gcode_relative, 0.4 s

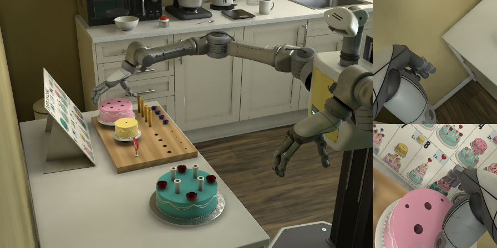R 824 -470 125, 0 0 -100, 99 16 1, 104, tips 6 -38 115, 25 142 112, 7 142 113, -11 143 108. L 464 499 344, 0 0 -100, -100 0 0, 104, tips 9 10 133, 25 -112 135, 6 -113 135, -11 -113 131. Base. Camera 956 1390 947, -20 -87 -45, -97 23 -1

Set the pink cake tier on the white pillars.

T1 G91 G1 X0.1 Y0.4 Z-1.4 A0.0 B0.0 C0.0 S103.1
